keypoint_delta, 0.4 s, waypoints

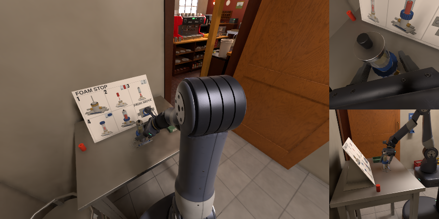R -134 515 434, -73 67 14, 19 1 98, 70. Camera 580, 0 63 78, 100 0 0

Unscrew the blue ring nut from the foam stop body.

R463499444519502655635501577
